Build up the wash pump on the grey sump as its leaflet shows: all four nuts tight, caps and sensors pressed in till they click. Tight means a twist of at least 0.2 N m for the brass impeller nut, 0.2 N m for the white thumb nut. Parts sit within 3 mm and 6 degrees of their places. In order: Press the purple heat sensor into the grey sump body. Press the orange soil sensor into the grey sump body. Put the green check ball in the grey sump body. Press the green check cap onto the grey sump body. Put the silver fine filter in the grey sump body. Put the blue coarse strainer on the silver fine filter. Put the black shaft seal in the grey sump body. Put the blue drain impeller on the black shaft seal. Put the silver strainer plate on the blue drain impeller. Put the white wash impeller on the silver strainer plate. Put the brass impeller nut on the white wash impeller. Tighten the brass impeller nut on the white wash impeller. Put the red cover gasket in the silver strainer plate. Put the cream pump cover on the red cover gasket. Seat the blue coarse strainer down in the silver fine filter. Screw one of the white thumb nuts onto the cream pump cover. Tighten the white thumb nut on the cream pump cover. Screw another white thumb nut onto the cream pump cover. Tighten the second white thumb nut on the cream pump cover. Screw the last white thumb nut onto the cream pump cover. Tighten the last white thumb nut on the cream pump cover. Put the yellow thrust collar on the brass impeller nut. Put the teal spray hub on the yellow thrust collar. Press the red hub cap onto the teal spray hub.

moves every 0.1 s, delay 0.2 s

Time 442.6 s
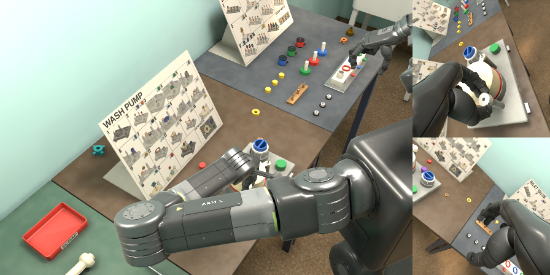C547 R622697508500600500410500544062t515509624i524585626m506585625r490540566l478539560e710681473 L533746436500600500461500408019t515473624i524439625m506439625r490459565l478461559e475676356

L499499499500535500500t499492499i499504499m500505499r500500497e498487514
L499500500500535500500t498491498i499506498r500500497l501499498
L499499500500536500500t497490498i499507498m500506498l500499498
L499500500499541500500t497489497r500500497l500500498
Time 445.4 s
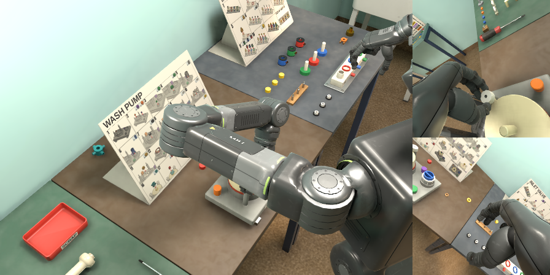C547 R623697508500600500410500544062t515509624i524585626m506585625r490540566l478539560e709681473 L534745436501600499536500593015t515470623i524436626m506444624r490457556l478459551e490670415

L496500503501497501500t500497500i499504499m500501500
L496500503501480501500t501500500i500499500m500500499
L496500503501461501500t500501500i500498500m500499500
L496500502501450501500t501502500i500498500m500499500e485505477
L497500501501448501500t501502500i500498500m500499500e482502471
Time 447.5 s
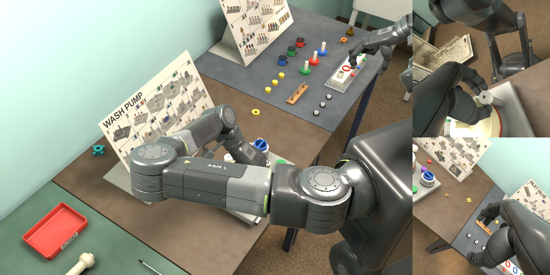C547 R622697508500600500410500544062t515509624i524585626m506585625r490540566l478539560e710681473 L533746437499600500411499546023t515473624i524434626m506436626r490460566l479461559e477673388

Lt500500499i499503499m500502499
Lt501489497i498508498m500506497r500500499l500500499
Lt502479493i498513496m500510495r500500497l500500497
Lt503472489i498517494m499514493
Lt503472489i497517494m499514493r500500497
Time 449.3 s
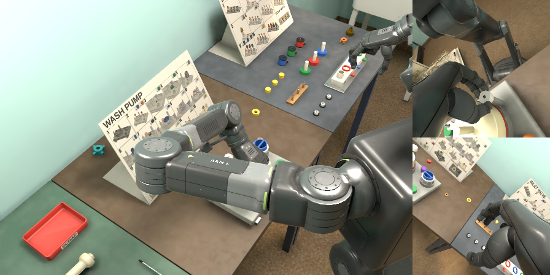C547 R622697508500600500410500544062t515509624i524585626m506585625r490540566l478539560e710681473 L533746437500600500423500563015t518469624i523436626m505440625r490459556l478459551e479673393

L497499497499515500500
L497499497499514500500t498473489
L497499497500509501500
L497499497500505501500
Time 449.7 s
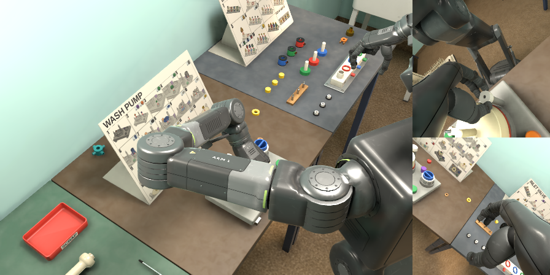C547 R622697508500600500410500544062t515509624i524585626m506585625r490540566l478539560e710681473 L533746437500600500433500574015t518469624i524436626m505440625r490457556l478458551e480673397

Lt497474489m500512494
hold
Lt497480493i498513496m500509496
L498499498t499493498i499505499m500503499
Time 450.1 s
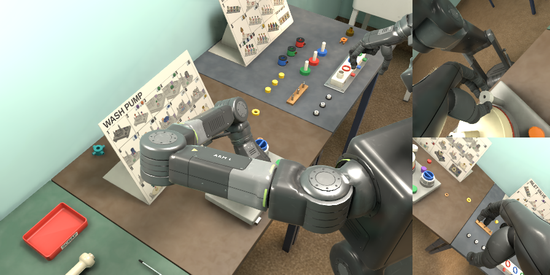C547 R622697508500600500410500544062t515509624i524585626m506585625r490540566l478539560e709681473 L533746437500600500437500578015t518469624i524436626m505440625r490457556l478458551e481673398

L499499499500497500500t500501500i500499500m500499500
L499499499500478500500t500501500i500499500m500499500e493499483
L499499498500460500500t500502500i500499500m500498500
L499499498500467500500t500502500i500498500m500498500
L500499498500484500500t500505500i500495499m500494499r500501501l500501501
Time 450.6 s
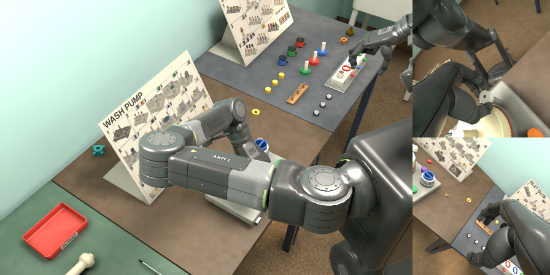C547 R622697508500600500410500544062t515509624i524585626m506585625r490540566l478539560e709681473 L533746437500600500423500564020t518471624i524434626m505438626r490457556l478458551e478673392

Lt499507500i500494499m501490499r500501502l501502503
Lt498505500r500502506l501502505
L500499500m501496500r500501504
Lt498495500i500505500m500504500r500501507l500501506
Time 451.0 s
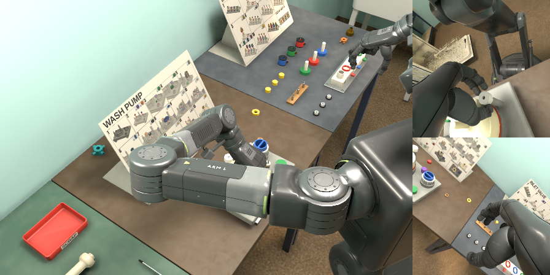C547 R622697508500600500410500544062t515509624i524585626m506585625r490540566l478539560e709681473 L533745436499600500411500546032t517477624i524429625m506429625r490458557l479460553e477673388

Li500505500m500504500l500500504
Li499505500m500504500
Lt500496500i499505500m500504500
Li500505500m500504500r500500501
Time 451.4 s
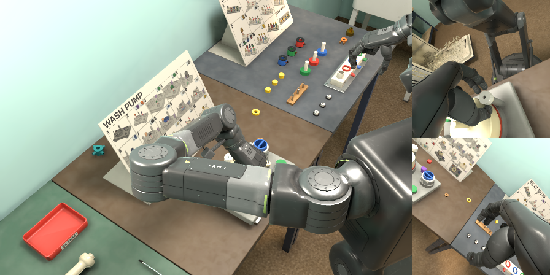C547 R622697508500600500410500544062t515509624i524585626m506585625r490540566l478539560e710681473 L533745437500600500411500546027t515473624i524432625m506431625r490460565l479461559e477673388

Lt500497500i500505500m500504500
Lt500502500i500499500m500504500
Lm500504500
Li500499499m500504500
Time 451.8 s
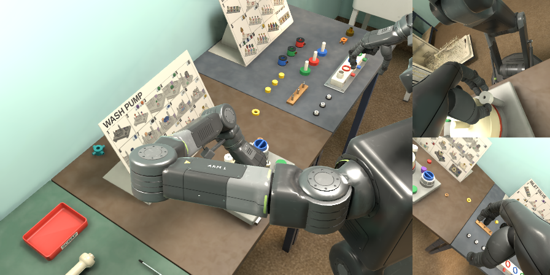C547 R622697508500600500410500544062t515509624i524585626m506585625r490540566l478539560e710681473 L533745437500600500411500546021t515471624i524436626m506436625r490460566l479461560e477673388

Lt500495499i500504499m500501499
Lt501485496i499509498m500505497r500500498l500500498
Lt502475492i498514496m500510495r500500497l501500497
Lt502479493i498511496m500509496
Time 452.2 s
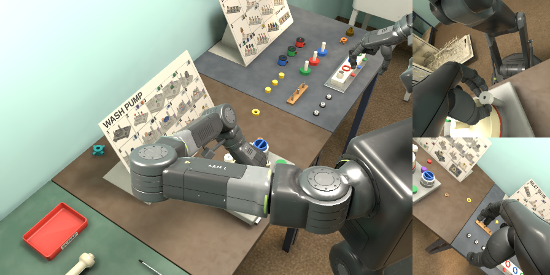C547 R622697508500600500410500544062t515509624i524585626m506585625r490540566l478539560e710681473 L533745437500600500411500546019t515471624i524436625m506438625r490460566l479461559e477673388

L500499499501503500500t502482494i498511497r500500497l501499497
L499499498501509500500m499508497r500500497e502498507
L499499498500513500500l500500498
L499500498500515500500t502481493i498512496m499509496r500500497l500500498
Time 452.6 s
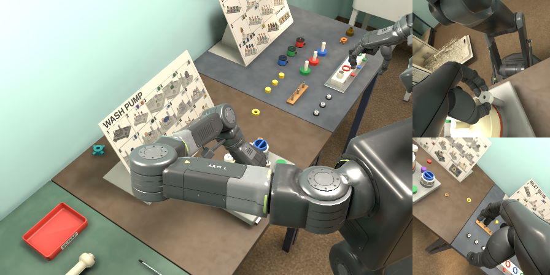C547 R622697508500600500410500544062t515509624i524585626m506585625r490540566l478539560e710681473 L533745437500600501413499550017t515469624i524436625m506438624r490460562l479460555e477673389

L499500498500512500500t502478492i498514495m500510496l500500498
L499500498500507500500t501475491i498516495m500510496r500499497l500499498
Lt501474490i498517494m500511495l500499498
Lt500474490m500510495r500499498
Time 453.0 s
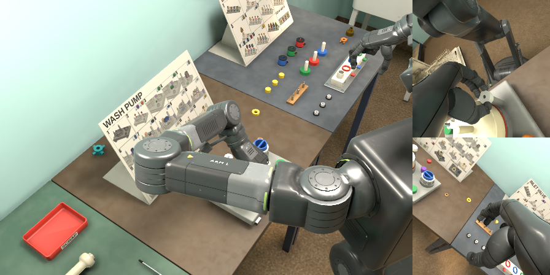C547 R622697508500600500410500544062t515509624i524585626m506585625r490540566l478539560e710681473 L533745437500600500422500563016t517469624i523436625m506440624r490459559l479460553e479673393

Ll500499499
L498500497500503501500
L498500497500509501500t499474490r499499499l500499499
L498500497500513500500
L497500497499515500500
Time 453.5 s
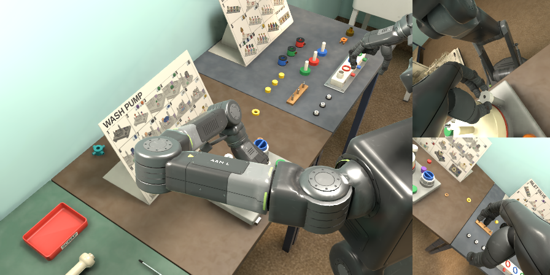C547 R622697508500600500410500544062t515509624i524585626m506585625r490540566l478539560e709681473 L533745437500600501424499565016t517469624i523436625m505440624r490459557l478458551e479673394

L497500497499513501500e504497511
L497500497500507501500t497475490m500510496r500499500
hold
hold
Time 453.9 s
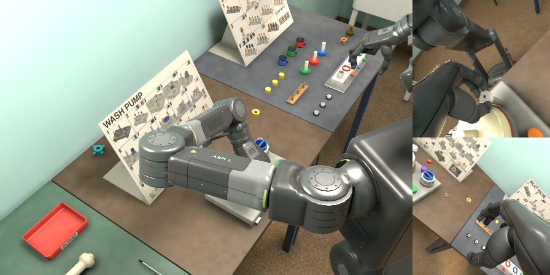C547 R622697508500600500410500544062t515509624i524585626m506585625r490540566l478539560e709682473 L533745437500600500437500577016t518468624i523435626m505440624r490458556l478458551e481673398

L497500497500507500500
L497500498500512501500t495475490m501509496
L497500498499515501500
L497500498500515501500
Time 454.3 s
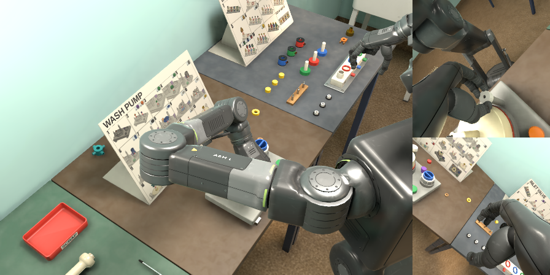C547 R622697508500600500410500544062t515509624i524585626m506585625r490540566l478539560e709682473 L533745437501600501441500581015t518468624i523436625m505440624r490457556l478458551e481673400

L497500498500510501500
hold
L496500498t493475490
hold
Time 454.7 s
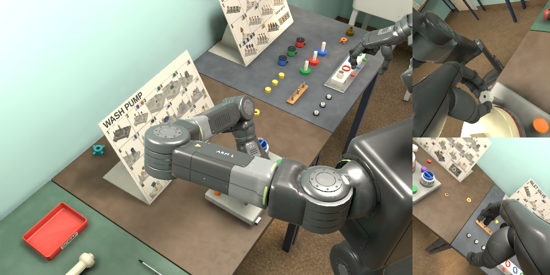C547 R622697508500600500410500544062t515509624i524585626m506585625r490540566l478539560e709682473 L533745437500600500454500589015t518468624i523435625m505440624r490457556l478458551e483673402

Lt496481493i499513496m500507497
L497500498t498493498i500505499m500502499
L498500499500499501500t500501500i500499500m500499500
L499500499500484500500t500501500i499499500
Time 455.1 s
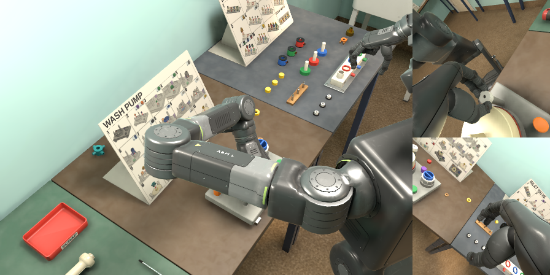C547 R622697508500600500410500544062t515509624i524585626m506585625r490540566l478539560e709682473 L533745437500600500454500589016t518469624i524435626m505440624r490457556l478458551e482673402

L499500499500467500500t500502500i499498500m500498500e489499476
L499500498500458500500t500502500i500498500m500498500
L499499499501459500500t500506500i500495500m500494500r500501501l500501501
L500499499501472499500t499507500i500494500m501491500r500502504
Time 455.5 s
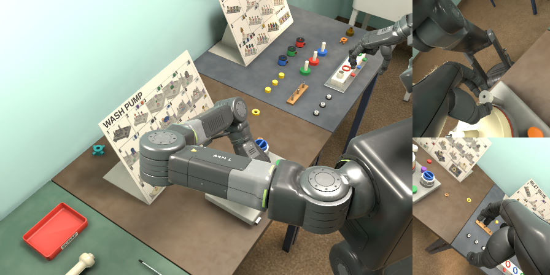C547 R622697508500600500410500544062t515509624i524585626m506585625r490540566l478539560e709682473 L533746437499600500425500566021t518471624i523432626m505437625r490457556l478458551e479673395

Lt498506500i500497499r500501503l501502505
L501499499500497500500m501496500r500501507l501501503
Ll501501506
L500499499500500500500t499495500i501504500m501504500r500501506l500501505
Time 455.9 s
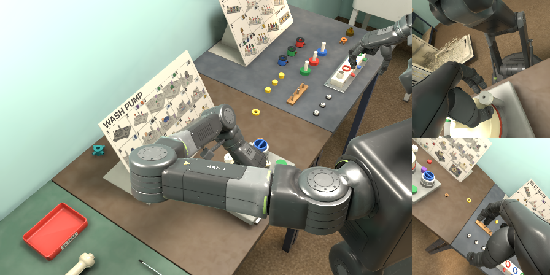C547 R622697508500600500410500544062t515509624i524585626m506585625r490540566l478539560e709682473 L533746437500600500411500546035t516478624i523428625m506428625r490459561l478460555e477673388

Lt499495500
Lm500504500r500500501
Lt500497500i500504500m500504500
Lt500497500i500504500m500504500
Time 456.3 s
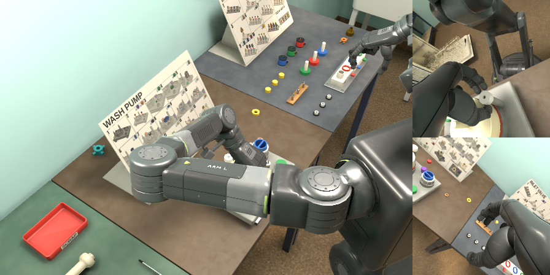C547 R622697508500600500410500544062t515509624i524585626m506585625r490540566l478539560e709682473 L533745437500600500411500546027t515474624i524432625m506432625r490460566l478461559e477673388

Lt500497500i500504500m500504500
Lt500497500i500504500m500504500
Lt500501500i500499500m500504500
Lm500504500
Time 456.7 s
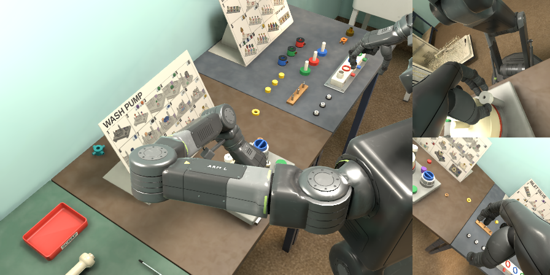C547 R622697508500600500410500544062t515509624i524585626m506585625r490540566l478539560e709682473 L533745436500600500411500546021t515472624i524435625m506437625r490460566l478461559e477673388

Lt501490497i499505498m500504498r500500499l501500499
Lt502481494i498511497m499507496r500500497l501500497
Lt501487497i499507499m500505498
Lt501485496i499508498m500507497r500500497l501500497
L500499499500503500500t502481494i498510497m500509496r500500497l501499498
L499500499500509500500l501499498e502497508
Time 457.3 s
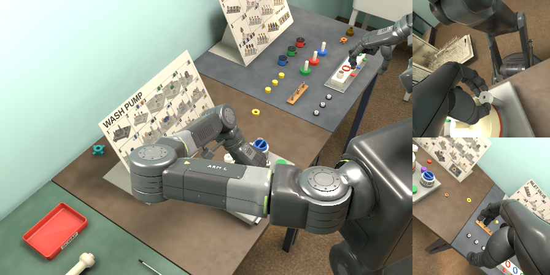C547 R622697508500600500410500544062t515509624i524585626m506585625r490540566l478539560e709682473 L533745437500600500411500546017t515470624i524436625m506438625r490460563l479461556e477673388

L499499498500513500500t502481494i498511497r500500497l500500498
L499499498500515500500t502480493i499512496m499510496l500500498
L499500498500512500500t501477492i498514496m499511495r500499497l500500498
Lt501475490i498515495m500512495l500499498
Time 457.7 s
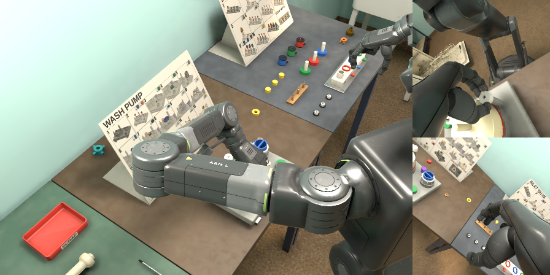C547 R622697508500600500410500544062t515509624i524585626m506585625r490540566l478539560e710681473 L533745437500600500419500559017t517469624i524436625m506439625r490460560l479460554e478673392

L499499498500502501500t500473490i498516495r500499498
Lr500499498l500499499
Ll500499499
L498500497500503500500
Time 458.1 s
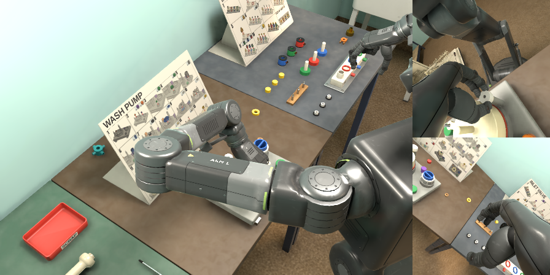C547 R622697508500600500410500544062t515509624i524585626m506585625r490540566l478539560e710681473 L533745437500600500422500563016t518468624i524436625m506439625r490459557l479459552e479673394

L498500497500509500500t498474489m499512494r499499499
L498500496500514500500
L498500497500516500500
L498500497500512501500
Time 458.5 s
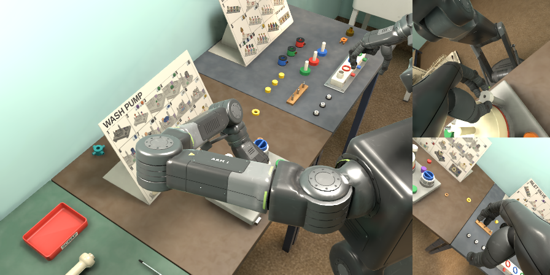C547 R622697508500600500410500544062t515509624i524585626m506585625r490540566l478539560e710681473 L533745437500600501429500571015t518468624i524436626m505440625r490458556l478458551e480673396

L498500497500507501500
Lt495475490i497518494m501511495r500499500
hold
hold
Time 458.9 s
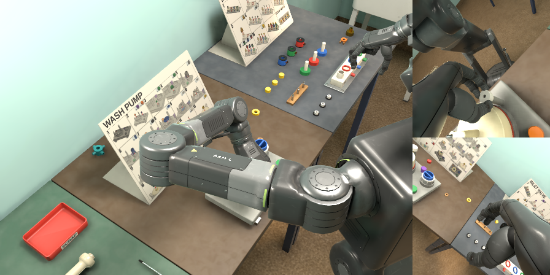C547 R622697508500600500410500544062t515509624i524585626m506585625r490540566l478539560e710681473 L533745437500600501437499577015t519468624i524435626m505440624r490457556l478458551e480673398

L498500497t496487496i499509498m500505498
L499500498499498500500t500499500i501500500m499500500r500501500
L499500498500478500500t500501500i500499500m500499500e494498485
L499500498500460500500t500501500i500498500m500498500
L499499498500466500500t500502500i499498500m500498500
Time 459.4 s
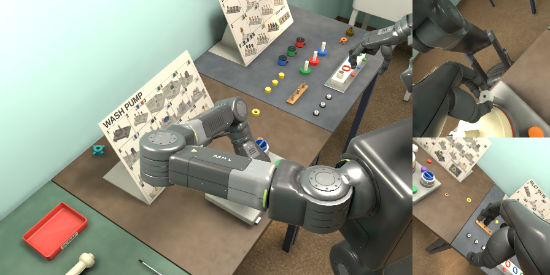C547 R622697508500600500410500544062t515509624i524585626m506585625r490540566l478539560e709681473 L533745437500600500434500575017t520469624i524434626m504440625r490458556l478458551e480673396

Lt500502500i500497500m500498500
Lt499508500i500494500m501492500r500500503l500501503
Lt497507500i500496500m501490500r500501504
Lt496495500i500508499m502504500r500502509l501502508
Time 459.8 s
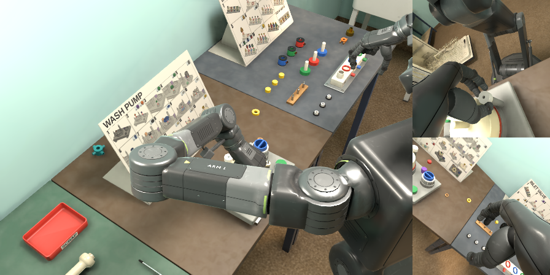C547 R622697508500600500410500544062t515509624i524585626m506585625r490540566l478539560e709681473 L533745436500600500411500546023t519472624i524431626m504436625r490458556l478458551e477673389

Lt497494500i500508499m501504500
Li500507500m501505500
Lt500495500i499500500m500505500
Lt500501500
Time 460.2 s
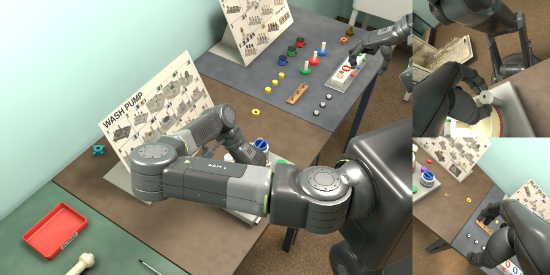C547 R622697508500600500410500544062t515509624i524585626m506585625r490540566l478539560e709681473 L533745437500600500411500546021t515471624i524434626m506435625r490460565l479461559e477673389

Lt500501500m500505500
Lt500493498i500506499m500502499
Lt502481494i499511497m499508496r500499498l500500498
Lt503473491i498515496m499512494r500500497
L500500499500499500500t503475491r500500497l501500497
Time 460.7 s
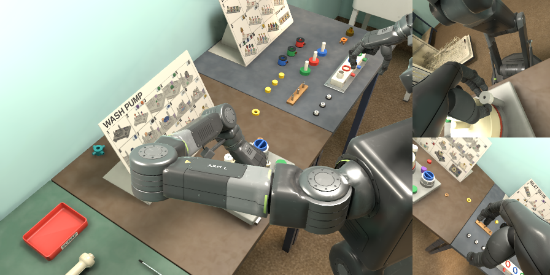C547 R622697508500600500410500544062t515509624i524585626m506585625r490540566l478539560e709681473 L533745437500600500411500546019t515470624i524435626m507438626r490460566l479461559e477673389

Lr500500497
Li498514495r500500497l501499498
L500499498500503500500r500500497l500500498
L499499498500509500500
